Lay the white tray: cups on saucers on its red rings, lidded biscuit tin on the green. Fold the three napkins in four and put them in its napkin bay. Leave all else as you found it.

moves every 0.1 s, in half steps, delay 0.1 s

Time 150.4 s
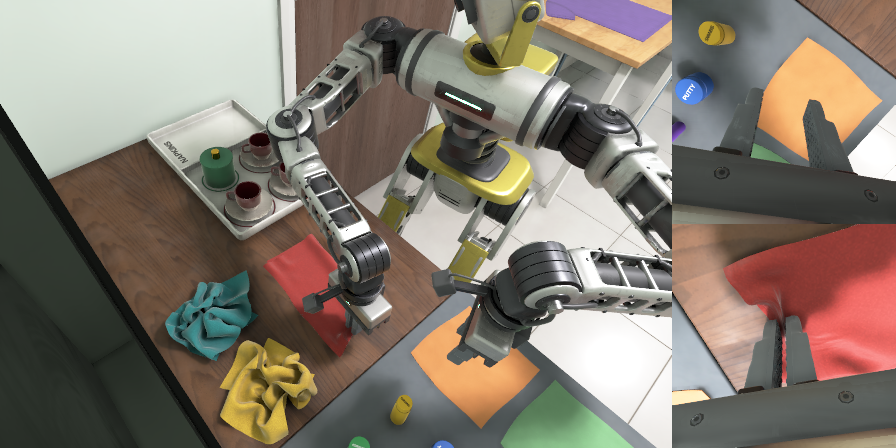C550 R519686347500600500440500580006e488628413 L554652323485599508547500588036e632613328

hold
hold
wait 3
R498494501
R498484501
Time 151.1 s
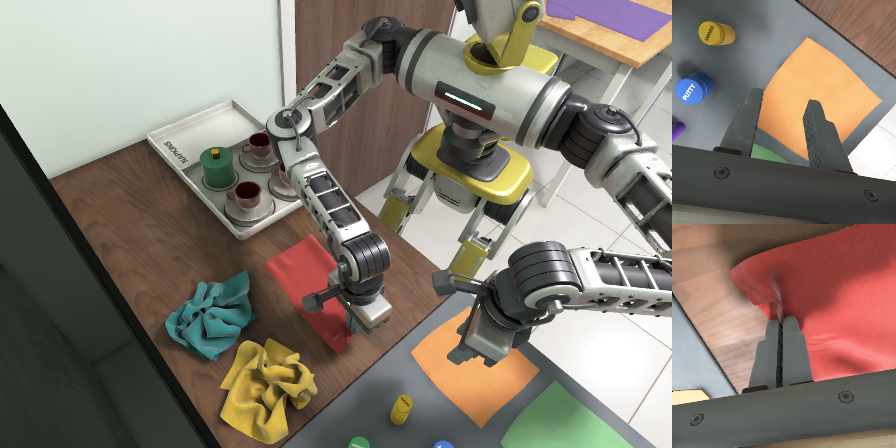C550 R518686348501600499440501580002e488628413 L554652323485599508547500588036e632613328

R498474504
R498470507
R493468510499500498500
R489466511
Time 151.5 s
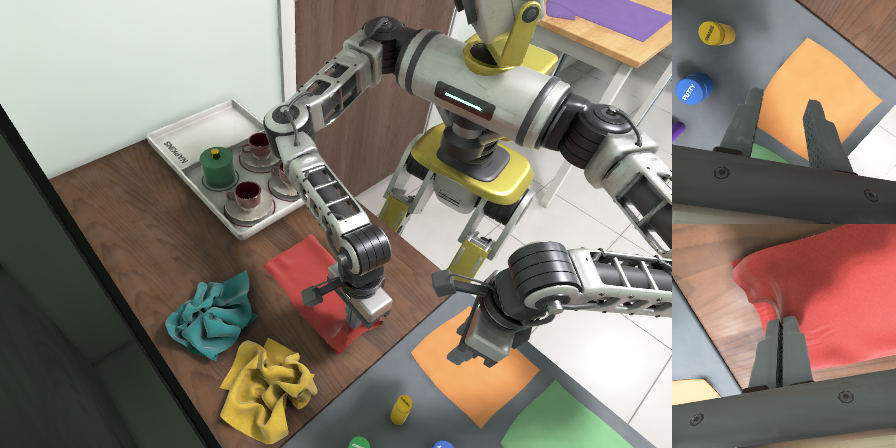C550 R518681348500600500440501580002e487626414 L554652323485599508547500588036e632613328

R488466517496502498500
R484466522496500498500
R481466527495500496500
R477470530496500495500
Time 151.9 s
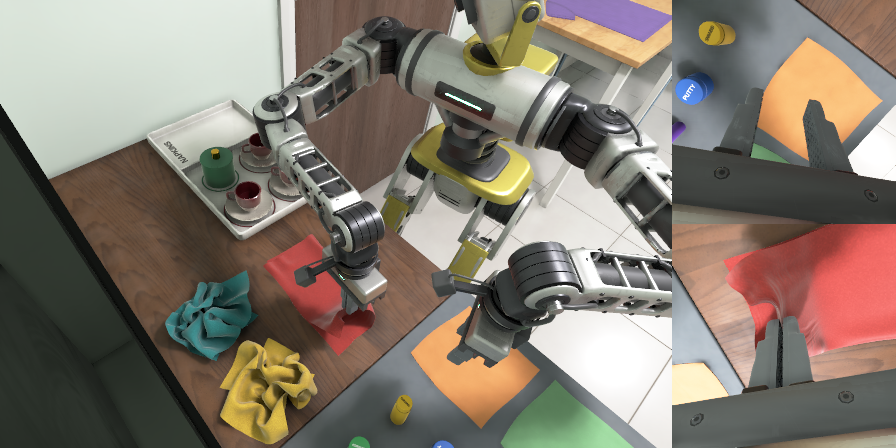C550 R515674352502600497440504580002e481624418 L554652323485599508547500588036e632613328

R474474535495500496500
R472478539494500495500
R470482540494500495500e460492553
R472488539495500494500
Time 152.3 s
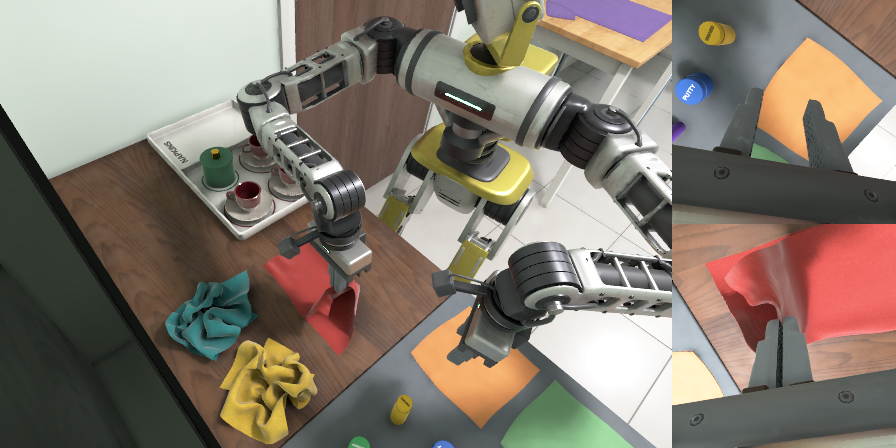C550 R510668359505600492440509580002e473623427 L554652323485599508547500588036e632613328

R481494525
R494500509499500498500
hold
hold
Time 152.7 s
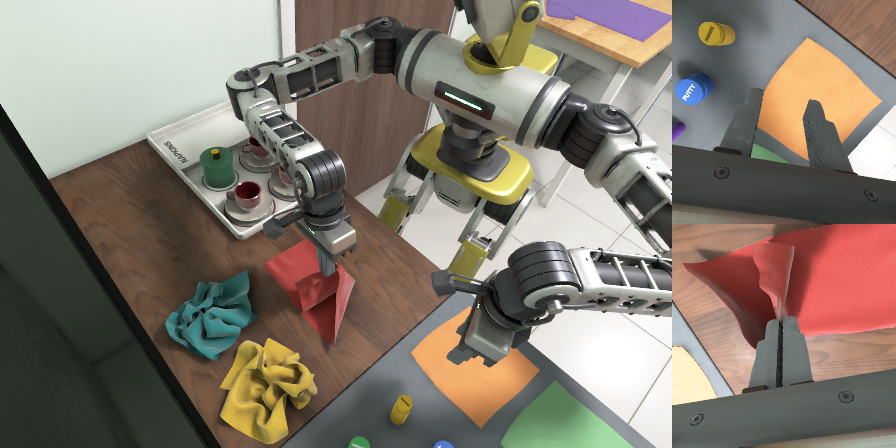C550 R505666365508599489441513579002e468622434 L554652323485599508547500588036e632613328

hold
hold
hold
hold
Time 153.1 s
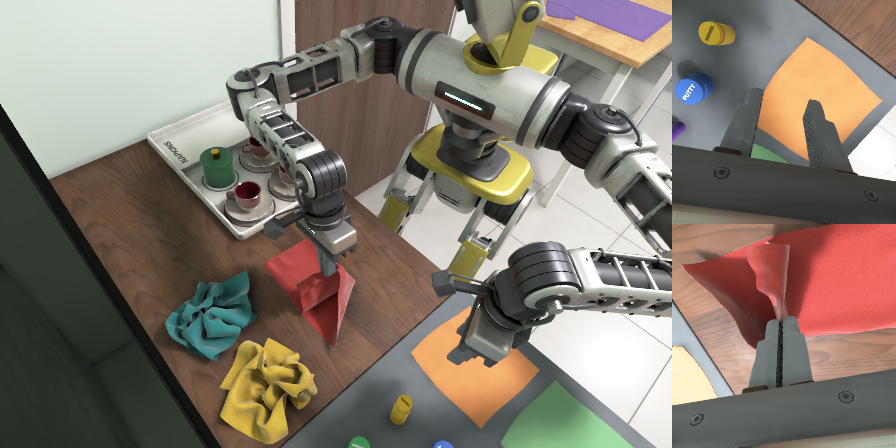C550 R506666365508599489441513579002e468622434 L554652323485599508547500588036e632613328

hold
hold
R486500518498500497500
R474502535495500496500
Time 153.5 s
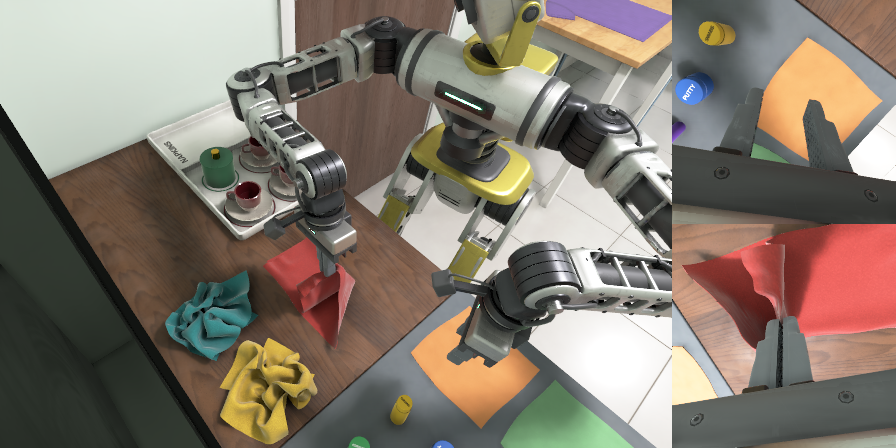C550 R506666365508599489441513579002e468622434 L554652323485599508547500588036e632613328

R470504540494500495500
R474508535495500496500
R477512533495500496500
R477514530495500496500
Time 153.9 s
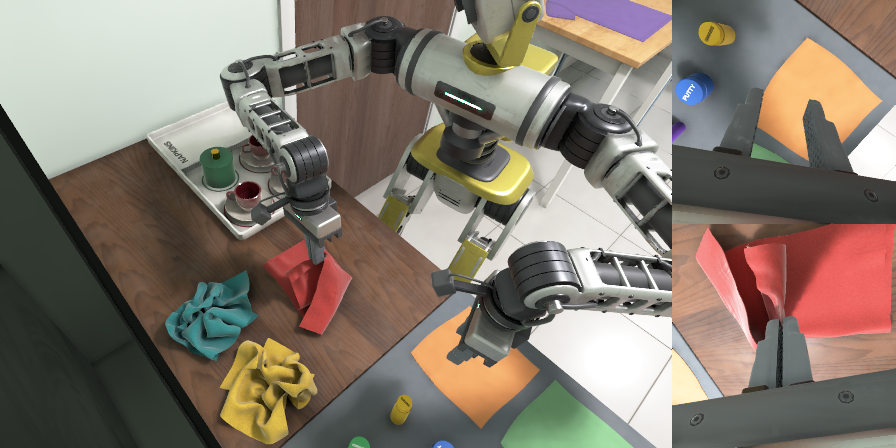C550 R500667373511598485441518579002e463624445 L554652323485599508547500588036e632613328

R479518529496500495500
R481520525498500497500
R486522521498500497500
R486524518496500498500
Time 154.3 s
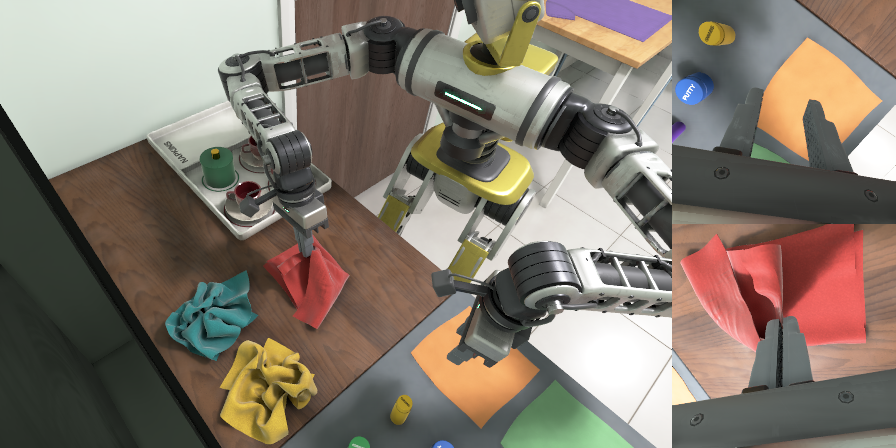C550 R495671379514597482442522578002e460627455 L554652323485599508547500588036e632613328

R489524516
R490524513497500500500
R493524510
R494524509499500498500
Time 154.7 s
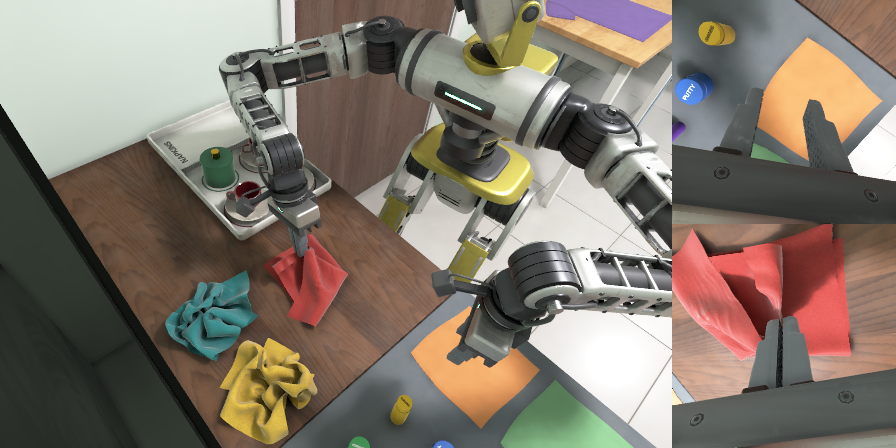C550 R493676382514597480442525578002e460629461 L554652323485599508547500588036e632613328

R495522506
R495522504
R498520501
R501516502
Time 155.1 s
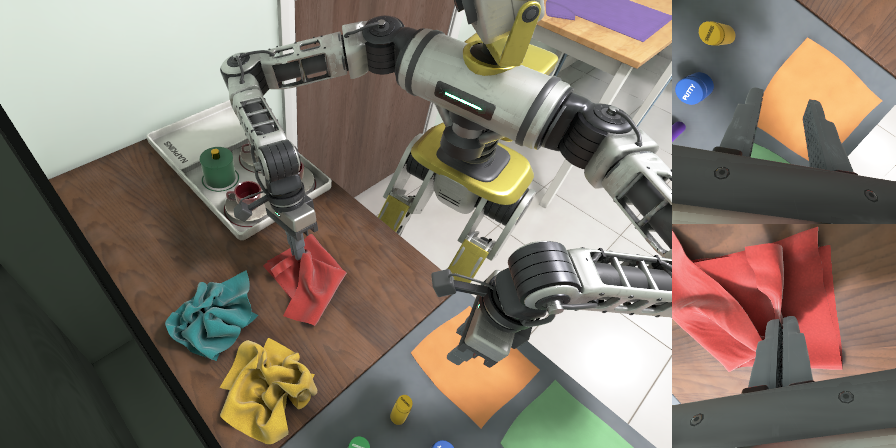C550 R491681384515597479442526577002e460631463 L554652323485599508547500588036e632613328

R500510500
hold
R500500500
hold
